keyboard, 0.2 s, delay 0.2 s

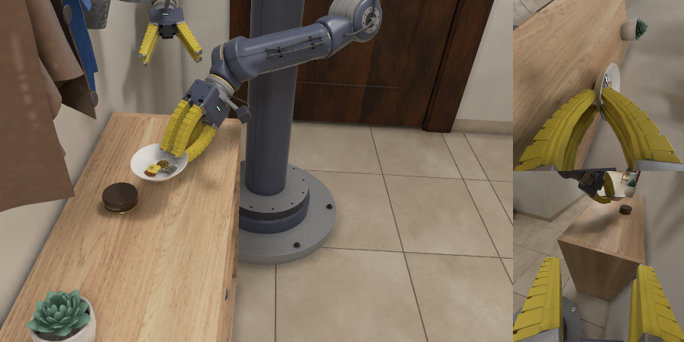R -195 563 1204, 20 46 -87, -98 1 -21, 110. L -138 574 796, -49 54 -69, -31 -84 -44, 3. Camera 653, 3 60 80, 100 -4 0

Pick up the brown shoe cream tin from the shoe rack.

L> d2 f1 w3 x3
